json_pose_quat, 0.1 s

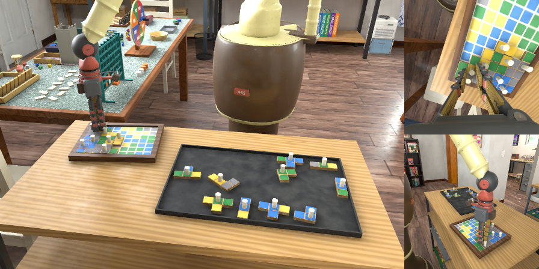R 578 -401 50, 0 0 -100, 71 70 0, 24. Camera 1436 409 668, -78 -37 -51, -43 90 0
{"arm": {"position": [0.578, -0.401, 0.050], "rotation": [0.002, -0.387, -0.922, -0.002], "gripper": 0.024}}

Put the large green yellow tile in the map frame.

{"arm": {"position": [0.577, -0.400, 0.052]}}
